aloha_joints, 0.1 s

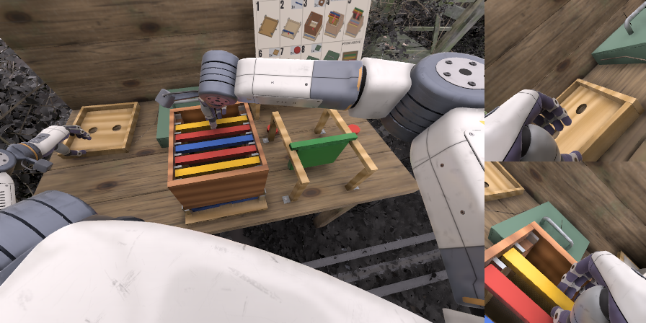R joints 95 -6 -93 92 -119 69 -113, 455 231 191, 1 1 -100, 78 63 2, 19, tips 15 29 124, 21 64 125, 4 62 126, -13 59 122, -28 60 109. L joints -33 35 63 93 87 -54 -46, 318 682 67, 42 7 -90, -89 -14 -43, 37, tips 15 -21 125, 21 -72 125, 4 -73 125, -12 -73 122, -28 -75 110. Torso joints 654. Base. Head 19 57. Camera 116 22 572, 52 17 -84, 32 -95 0
[-0.577, 0.604, 1.099, 1.631, 1.514, -0.937, -0.804, 0.38, 0.015, -0.021, 0.125, 0.021, -0.072, 0.125, 0.004, -0.073, 0.125, -0.012, -0.073, 0.122, -0.028, -0.075, 0.110, 1.660, -0.113, -1.622, 1.598, -2.085, 1.196, -1.978, 0.20, 0.015, 0.029, 0.124, 0.021, 0.064, 0.125, 0.004, 0.062, 0.126, -0.013, 0.059, 0.122, -0.028, 0.060, 0.109, 0.654, 0.000, 0.000, 0.000, 0.325, 0.993]

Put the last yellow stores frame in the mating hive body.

[-0.577, 0.604, 1.100, 1.632, 1.514, -0.937, -0.804, 0.38, 0.015, -0.021, 0.124, 0.021, -0.072, 0.125, 0.004, -0.072, 0.125, -0.012, -0.073, 0.122, -0.028, -0.075, 0.110, 1.661, -0.113, -1.622, 1.599, -2.083, 1.197, -1.979, 0.25, 0.015, 0.026, 0.124, 0.021, 0.067, 0.126, 0.004, 0.065, 0.126, -0.013, 0.062, 0.122, -0.028, 0.063, 0.109, 0.654, 0.000, 0.000, 0.000, 0.325, 0.992]
